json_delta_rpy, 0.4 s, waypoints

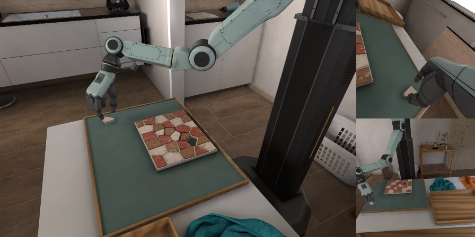R 711 -220 62, 0 1 -100, 80 60 1, 24, tips 19 26 149, 20 86 150, 8 52 89, -13 49 79. Base. Camera 713 590 554, -30 -77 -57, -93 37 -1

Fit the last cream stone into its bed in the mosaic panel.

{"arm": {"position": {"x": 8.4, "y": -9.8, "z": -8.9}, "rotation": {"roll": -0.2, "pitch": -0.1, "yaw": 0.8}, "grip": 0.20, "thumb": {"thumb_x": -0.1, "thumb_y": 0.1, "thumb_z": 0.0}, "index": {"index_x": -0.2, "index_y": -0.5, "index_z": -0.1}, "middle": {"middle_x": -0.1, "middle_y": 0.3, "middle_z": 0.4}, "ring": {"ring_x": 0.0, "ring_y": 0.0, "ring_z": 0.1}}}
